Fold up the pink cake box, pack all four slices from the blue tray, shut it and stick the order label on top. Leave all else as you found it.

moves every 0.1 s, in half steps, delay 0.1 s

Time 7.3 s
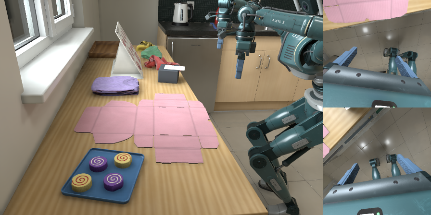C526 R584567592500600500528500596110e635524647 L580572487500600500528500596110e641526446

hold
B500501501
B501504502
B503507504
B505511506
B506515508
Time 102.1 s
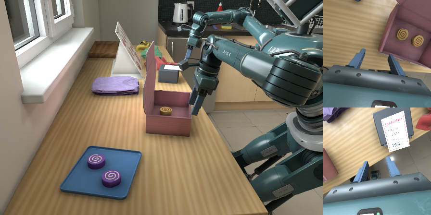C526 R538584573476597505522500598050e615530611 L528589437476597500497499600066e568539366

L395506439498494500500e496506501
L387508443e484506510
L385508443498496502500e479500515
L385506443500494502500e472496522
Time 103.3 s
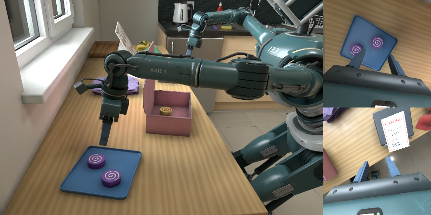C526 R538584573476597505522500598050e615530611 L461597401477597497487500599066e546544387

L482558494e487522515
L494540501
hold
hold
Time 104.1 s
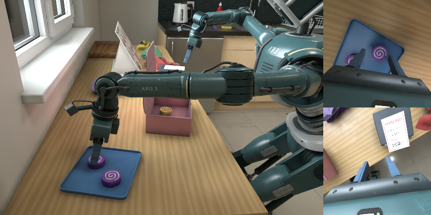C526 R538584573476597505522500598050e615530611 L457608400476597497487500599066e545548389

L494524510
L496534509
L499536504
L498532502
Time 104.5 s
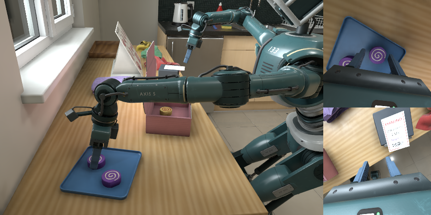C526 R538584573476597505522500598050e615530611 L456614401476597497487500599066e543550391

L500522500
L500510500
hold
hold
L500504500500500498496
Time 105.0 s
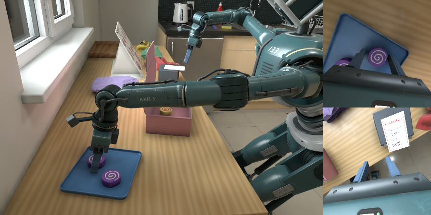C526 R538584573476597505522500598050e615530611 L456617401475597497487500599066e543552391

hold
L502504500502500500496
L502504500502500500496
L500504500500498500496
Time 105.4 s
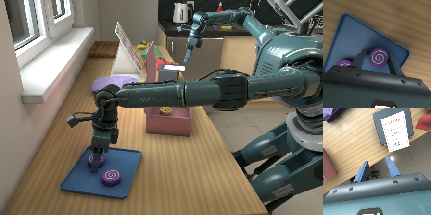C526 R538584573476597505522500598050e615530611 L456617401476597497487500599058e543552391

L500504500500500500496
L500504502502500500496
L500504500502500500496
L500504500500500500496
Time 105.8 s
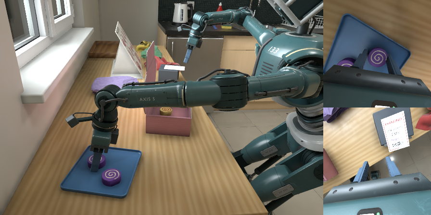C526 R538584573476597505522500598050e615530611 L456617401476597497487500599050e543552391

L500504500500500500496
hold
L500504502502500500496
hold
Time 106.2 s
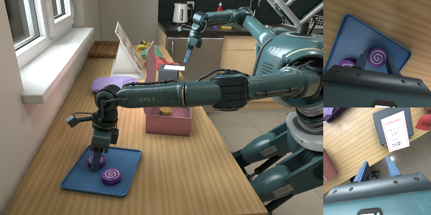C526 R538584573476597505522500598050e615530611 L456617401476597497487500599047e543552391

L500504500500500500496
hold
L500504500502500500496
hold
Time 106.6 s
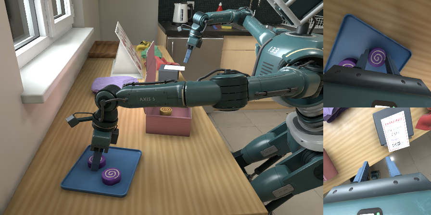C526 R538584573476597505522500598050e615530611 L456617401476597497487500599044e543553391

L500504502500500500496
L500494502
L500470500
L500448498
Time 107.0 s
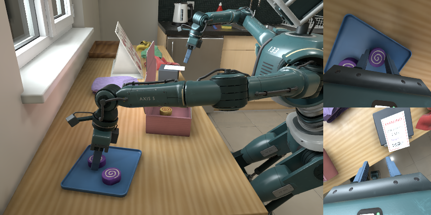C526 R538584573476597505522500598050e615530611 L456614401476597496487500599042e543551391

L500442500e500468502
L498444502
L498448502
L509444502
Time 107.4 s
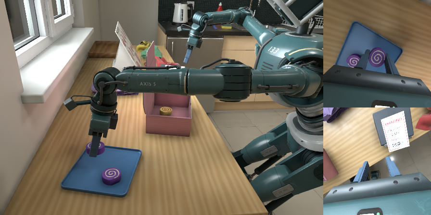C526 R538584573476597505522500598050e615530611 L456602401476597497487500599042e544545391

L525428511500502500500
L550422522
L577432534502504500500
L597444542502506498500e558470438
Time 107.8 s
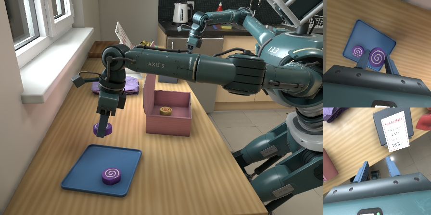C526 R538584573476597505522500598050e615530611 L467587406475597497489500599042e551538382

L608450546500506498500e557476444
L613452549500504498500e555484451
L615454549500504498500e550490458
L615452549502506498500
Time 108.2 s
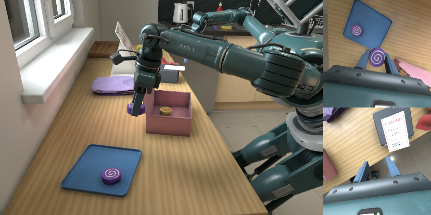C526 R538584573476597505522500598050e615530611 L491576416475597498492500600042e563534371

L615452551502506498500
L613456551502506498500
L608462554499506496500
L591480560499506496500e505478505
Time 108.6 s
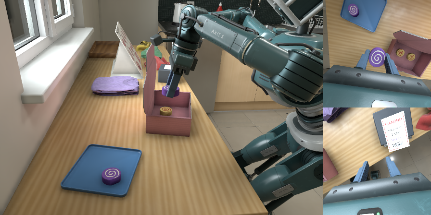C526 R538584573476597505522500598050e615530611 L512567426475597499496500600042e569534367

L559516575502508498500e486474521
L529550588502508498500
L509576596501508496500
L500586602502508498500
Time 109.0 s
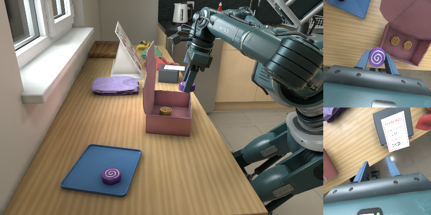C526 R538584573476597505522500598050e615530611 L523575445475597500502500600042e563528375

L497588601502510500500
L497578589502508500500e442498574
L496558566502506498500
L499536541
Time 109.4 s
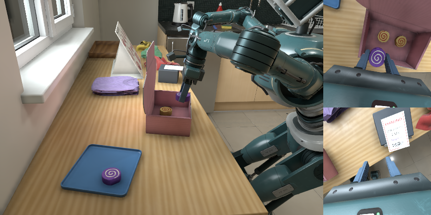C526 R538584573476597505522500598050e615530611 L522590462476597501507501600042e552527387

L498518521
hold
L500500500
hold
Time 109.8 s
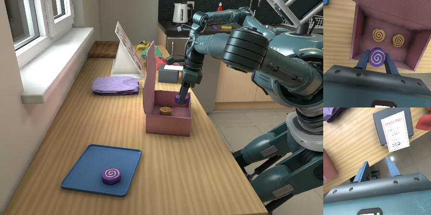C526 R538584573476597505522500598050e615530611 L522593466476597502508500600042e549528392

hold
L500524500
L500550500
L500570500
